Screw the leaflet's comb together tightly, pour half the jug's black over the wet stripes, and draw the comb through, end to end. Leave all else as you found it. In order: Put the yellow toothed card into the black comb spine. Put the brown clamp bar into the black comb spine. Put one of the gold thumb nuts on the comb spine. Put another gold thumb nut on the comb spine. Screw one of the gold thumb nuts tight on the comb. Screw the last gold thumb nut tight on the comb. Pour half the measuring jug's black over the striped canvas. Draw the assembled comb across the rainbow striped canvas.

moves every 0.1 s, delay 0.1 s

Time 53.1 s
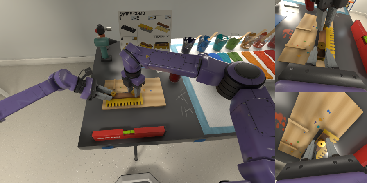C552 R496629352500600500582500443035e571568316 L468631350582558506507500400027e380583276 E495552

R500500500500423500500
R500500500500423500500
R500500499500424500500
R500500499500424500500
R501500500499424500500
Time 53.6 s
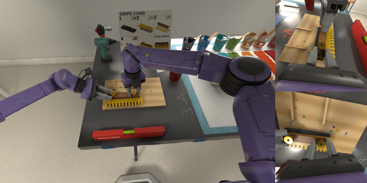C552 R496629352500600501587500549035e571563316 L468631350582558506507500400027e380583276 E495552

R500500500499424500500
R500501500500424500500
R500500500500423500500e498496500
R500500500500423500500
R500500500500424500500
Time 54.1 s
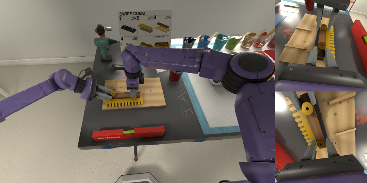C552 R496629352500600500494500600035e570560315 L468631350582558506507500400027e380583276 E495552

R500500500500424500500
R500500500500424500500
R501500500500424500500
R501500499499424500500
R501501500500437499500
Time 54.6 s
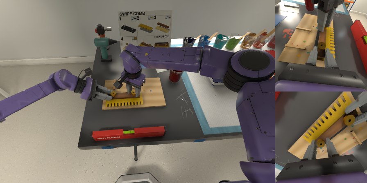C552 R496629352500600500408500539035e570558315 L468631350582558506507500400027e380583276 E495552

R500500500500460499500
hold
hold
hold
hold
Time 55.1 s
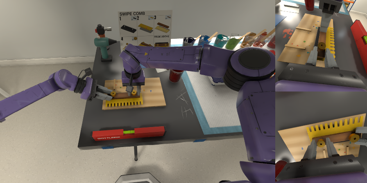C552 R496630352501600500400501494034e569556315 L468631350582558506507500400027e380583276 E495552

R500500499500502500466
R500500499500508501500
R500500500500528501500
R500500500500551500500
R500500500500567500500
R500500500500574500500
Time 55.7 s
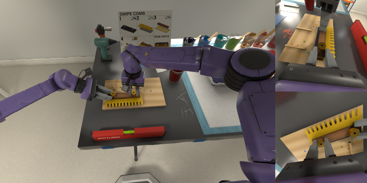C552 R496630352500600500402500520024e569557315 L468631350581558506507500400027e380583276 E495552

R500500500500576500500
R500500500500576500500e504510501
R500500500500576500500
R500500500500576500500
R500500500501577500500
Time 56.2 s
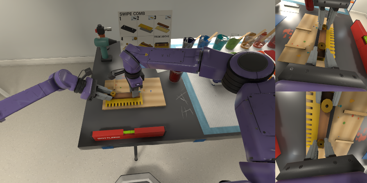C552 R496630352500600500473500596024e570560315 L468631350581558506507501400027e380583276 E495552

R500500500501577500500
R500500500501577500500
R500500500500576500500
R500500500500576500500
R500500500500576500500
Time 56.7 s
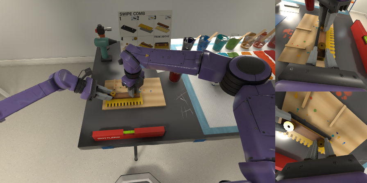C552 R496630352500600500575500566024e571563316 L468631350581558506507501400027e380583276 E495552

R500500500500576500500
R500500500500576500500
R501500500500577500500e501513501
R501500500500577500500
R501500500500577500500
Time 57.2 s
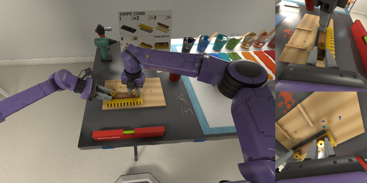C552 R496630352500600500593500462024e571567316 L468631350582558506507501400027e380583276 E495552

R500500500500576500500
R500500500500576499500
R500500500500576499500
R500500500500576500500
R500500500500572500500
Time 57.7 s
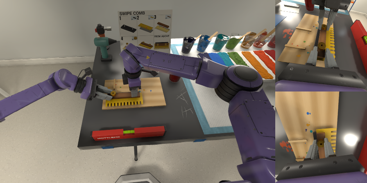C552 R496629352500600500507500400024e572572316 L468630350582558506507501400027e380582276 E495552

R500500500500552500500
R500500500500528500500
hold
hold
hold
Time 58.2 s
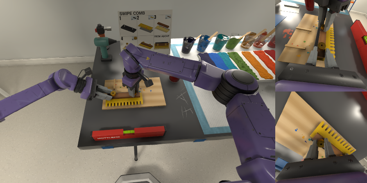C552 R496629352500600500443500418024e572575316 L468630350582558506507501400027e380582276 E495552

hold
R500500500500498500511
R500500500500493500500
R500500500500472500500
R500500499500450500500
R500500500500433500500
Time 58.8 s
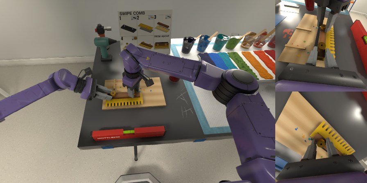C552 R496629352500600500451500413035e572575316 L468630350582558506507500400027e380582276 E495552

R500500500500427500500
R500500500500425500500
R500500500500424500500e502491499
R500499499500424500500
R501500499500424500500
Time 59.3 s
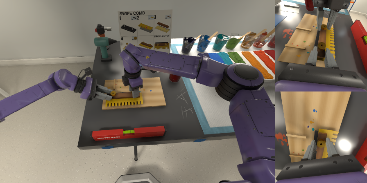C552 R496629352500600500549500413035e571570316 L468630350582558506507500400027e380582276 E495552

R500499500500424500500
R500500500500424500500
R500500500500424500500
R500500500500425500500
R500500500500425500500
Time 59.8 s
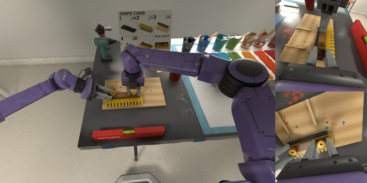C552 R496630352500600500600500506035e571565316 L468631350582558506507500400027e380582276 E495552

R500499500500425500500
R500500500500424500500
R500499500500424500500
R500500499499424500500
R500499500500424500500
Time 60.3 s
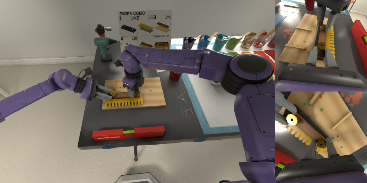C552 R496630352500600500540500592035e570561316 L468631350582558506507500400027e380582276 E495552

R500500500500424500500
R500500500500424500500
R501500500500424500500
R500499500500425500500
R501500500500425500500
